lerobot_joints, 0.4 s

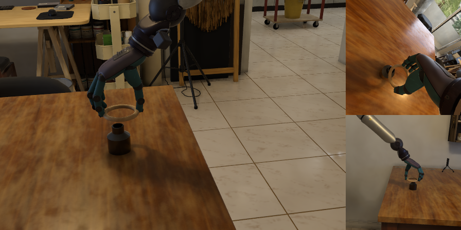R joints -22 58 22 75 -34 14 11, 585 411 884, 2 -1 -100, 68 73 1, 67, tips 15 2 125, 21 84 126, 4 84 126, -12 78 122, -27 80 109. Torso joints 707. Camera 31 962 1227, 54 -73 -42, -81 -59 -2
{"j1.pos": -21.9, "j2.pos": 57.7, "j3.pos": 21.8, "j4.pos": 75.3, "j5.pos": -33.8, "j6.pos": 14.1, "j7.pos": 11.0, "grip.pos": 70, "thumb_x.pos": 14.8, "thumb_y.pos": 2.3, "thumb_z.pos": 124.8, "index_x.pos": 21.1, "index_y.pos": 83.9, "index_z.pos": 125.5, "middle_x.pos": 3.8, "middle_y.pos": 84.2, "middle_z.pos": 125.7, "ring_x.pos": -12.3, "ring_y.pos": 78.4, "ring_z.pos": 122.0, "little_x.pos": -27.4, "little_y.pos": 80.0, "little_z.pos": 109.3, "t1.pos": 707.4}

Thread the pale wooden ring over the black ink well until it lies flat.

{"j1.pos": -28.1, "j2.pos": 57.6, "j3.pos": 17.4, "j4.pos": 75.4, "j5.pos": -33.3, "j6.pos": 12.7, "j7.pos": 15.7, "grip.pos": 62, "thumb_x.pos": 15.0, "thumb_y.pos": 7.1, "thumb_z.pos": 125.0, "index_x.pos": 21.1, "index_y.pos": 81.3, "index_z.pos": 125.5, "middle_x.pos": 3.9, "middle_y.pos": 82.8, "middle_z.pos": 125.4, "ring_x.pos": -12.3, "ring_y.pos": 78.2, "ring_z.pos": 122.0, "little_x.pos": -27.3, "little_y.pos": 79.9, "little_z.pos": 109.4, "t1.pos": 707.4}
